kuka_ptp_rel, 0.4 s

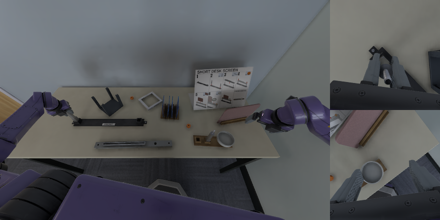R joints 142 86 41 124 49 96 28, 466 -382 243, 32 -11 -94, -32 -95 0, 94. L joints 151 102 24 79 48 75 13, 437 708 118, 27 27 -92, 72 -69 1, 23. Torso joints 758. Base. Camera 124 14 706, 60 11 -79, 18 -98 0

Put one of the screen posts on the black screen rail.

R: PTP_REL {A1 -0.13, A2 0.00, A3 -0.08, A4 0.01, A5 -0.04, A6 -0.21, A7 0.14}
L: PTP_REL {A1 0.39, A2 -1.28, A3 -3.50, A4 -1.05, A5 2.65, A6 -3.46, A7 1.78}
L: GRIP(14.2)
SET_torso({t1 1.2})
